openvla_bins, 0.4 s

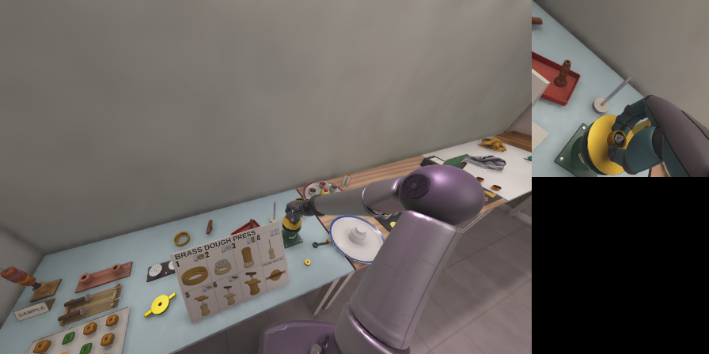R 123 198 825, -1 78 63, -42 -57 70, 19, tips 15 29 124, 24 63 125, 6 63 125, -10 42 56, -22 42 51. Base. Camera 824, 0 -77 -63

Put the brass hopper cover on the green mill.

128 137 136 129 128 128 12 128 128 128 128 128 128 128 128 128 128 128 128 128 128 128 128 128 128
